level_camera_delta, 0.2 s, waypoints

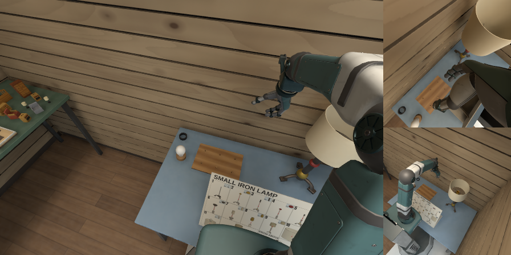R 274 494 503, -54 77 34, 80 60 -8, 66, tips 15 6 125, 24 88 126, 6 87 126. Base. Camera 1693, 0 78 63, 100 0 0

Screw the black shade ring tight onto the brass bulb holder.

R427584570512467493499t500500500i500500500m500500500 B500500500
